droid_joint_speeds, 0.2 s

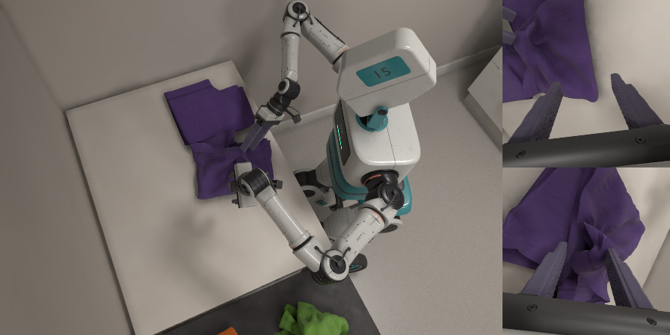R joints 107 50 -106 137 -123 51 -30, 441 -56 859, 53 46 -71, 53 46 71, 56. L joints 105 47 -83 97 -73 83 -119, 503 147 946, 18 -35 -92, -10 92 -38, 71. Torso joints 209. Base. Camera 560 737 2243, -8 -45 -89, -100 6 6

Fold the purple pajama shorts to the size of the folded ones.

[0.00, 0.00, 0.00, 0.01, -0.02, 0.01, 0.01, 0.54, 0.00, 0.00, 0.00, 0.00, 0.00, 0.00, 0.00, 0.44, 0.000, 0.000, 0.000, 0.00]
